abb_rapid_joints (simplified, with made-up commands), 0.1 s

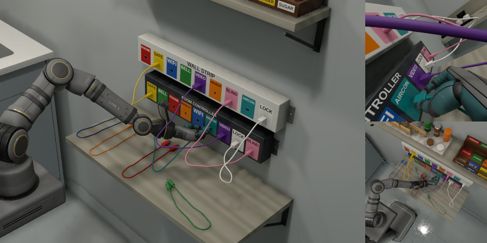R joints -24 62 -53 97 31 -25 115, 644 -238 141, 98 -6 -18, -9 -99 -15, 2, tips 9 29 104, 13 50 106, 6 38 53. Torso joints 573. Base. Camera -461 -1205 1139, 60 58 -55, 71 -70 3
MoveAbsJ [-23.9,62.3,-52.6,96.9,30.9,-25.0,114.7], v10, fine, tool0;
g_MoveTo 2.1;
Set_thumb [8.5,29.3,103.7];
Set_index [13.0,50.4,106.0];
Set_middle [5.9,37.7,52.9];
Set_torso [573.3];
Set_base [0.0,0.0,0.0];

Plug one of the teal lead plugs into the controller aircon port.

MoveAbsJ [-23.5,62.5,-52.3,95.0,31.0,-23.8,114.6], v80, fine, tool0;
g_MoveTo 0.0;
Set_thumb [19.5,72.4,74.7];
Set_index [24.0,6.4,72.0];
Set_middle [5.6,37.7,52.8];
